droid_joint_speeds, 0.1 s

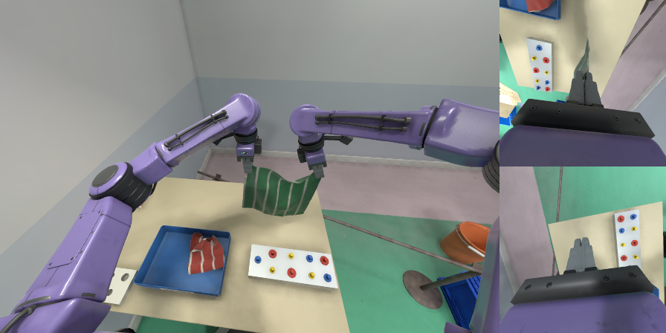R joints 135 20 44 89 -27 -107 -6, 530 -207 1131, -2 -41 -91, -100 5 -1, 2. L joints 90 17 108 77 -44 -132 16, 542 30 1130, 0 -6 -100, 100 -4 0, 6. Torso joints 816. Base. Head 3 44. Camera 133 4 1536, 72 4 -70, 5 -100 0

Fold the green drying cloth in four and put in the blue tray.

[0.19, 0.20, -0.06, 0.50, -0.09, 0.18, 0.13, 1.00, -0.05, 0.28, -0.06, 0.57, 0.05, 0.11, 0.23, 0.95, 0.000, 0.000, 0.000, 0.00, 0.00, 0.00]
